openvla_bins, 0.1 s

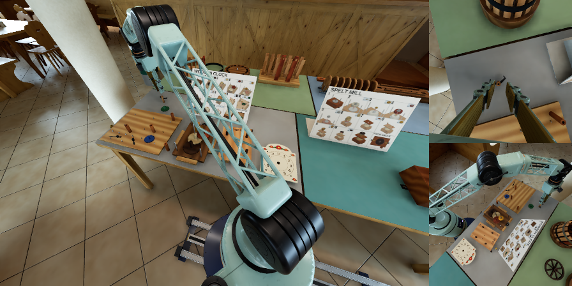R -404 -398 1054, 12 54 84, 78 48 -41, 34. Base. Head -30 50. Camera 671, 0 -64 -77

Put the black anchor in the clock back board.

128 128 128 128 128 128 49 128 128 128 128 128
